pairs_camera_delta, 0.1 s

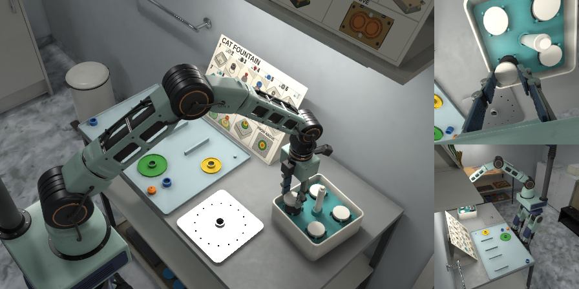R 222 149 1356, 0 69 72, 56 60 -58, 47. Base. Camera 1205, -1 -69 -72

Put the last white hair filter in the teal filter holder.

position x=+6 y=+12 z=+7 rotation rx=-0.1 ry=+0.0 rz=-0.3 grip=-9 | base forward=+0 left=+0 turn_left=+0.0
